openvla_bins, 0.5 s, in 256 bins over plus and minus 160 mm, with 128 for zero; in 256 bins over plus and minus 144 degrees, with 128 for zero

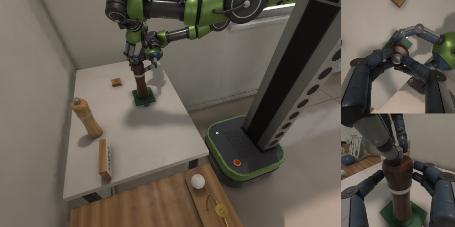R -141 -204 747, -48 71 -52, -88 -33 35, 51, tips 0 -34 145, 12 35 147, -12 33 147. L -143 -233 709, -16 57 81, 61 -59 53, 15, tips 0 17 144, 12 -17 147, -12 -14 145. Base. Camera 564, -3 -68 -73

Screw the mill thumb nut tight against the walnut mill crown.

131 130 126 129 146 147 109 128 127 129 128 128 128 128 129 128 128 127 129 126 93 91 35 128 128 128 128 128 128 128 128 128 128 128 128
